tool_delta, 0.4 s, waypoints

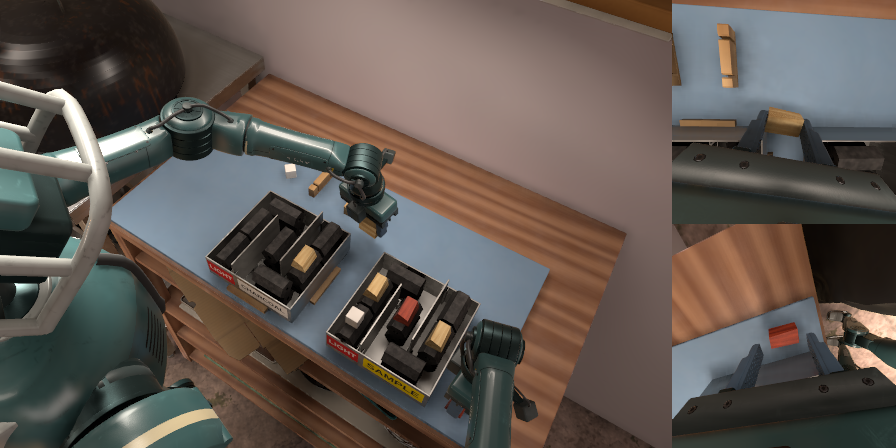R 234 881 292, 0 100 0, -64 0 -77, 62. L 86 852 637, 15 98 13, 71 -1 -70, 45. Base. Camera 944, 1 80 60, 100 -1 0

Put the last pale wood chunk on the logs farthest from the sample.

L467454452508494449496 B500500500
